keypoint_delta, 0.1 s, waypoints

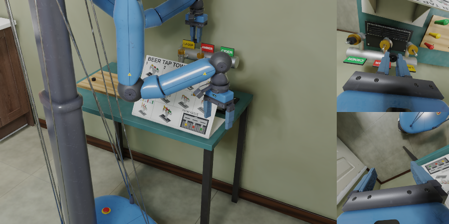R 176 729 1196, 2 100 0, -64 1 76, 94. L 129 630 1782, 1 100 3, -87 0 49, 21. Base. Camera 969, 0 50 86, 100 1 0

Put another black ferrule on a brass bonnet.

R500500499499500502499499502 L523508483518499484481499505 B500500500
